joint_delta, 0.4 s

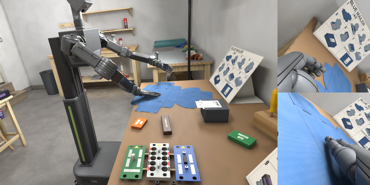R joints 67 33 -121 101 -12 -48 107, 481 -64 825, 23 10 -97, 88 40 25, 28, tips 47 87 62, 23 123 78, 3 132 81, -15 124 79, -34 104 70. L joints 38 48 -53 76 139 -22 23, 622 198 996, 20 -98 -4, -89 -20 41, 65, tips 13 -1 105, 18 -78 106, 3 -78 105, -10 -79 102, -23 -79 90. Torso joints 815. Base. Camera 619 -1187 1360, -16 91 -38, 99 14 -10

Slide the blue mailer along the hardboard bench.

R491515473531453528489487t500501500i500497505m500497504r500499501l501499501 L492460523437503469461501t500500500i500500500m500500500r500500500l500499499 T499 B500500500
